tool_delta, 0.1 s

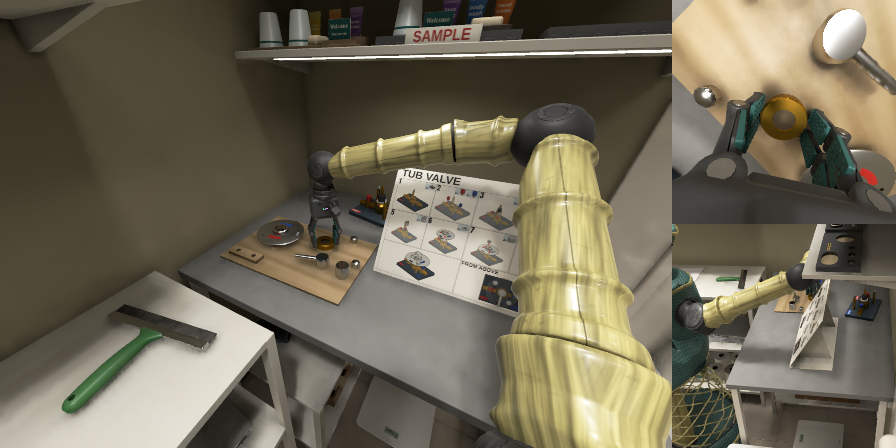R -36 458 676, 0 100 -1, -98 0 -21, 58. Base. Head -30 31. Camera 495, 0 52 86, 100 0 0

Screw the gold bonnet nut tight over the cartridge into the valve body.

R499501496500500500490 B500500500
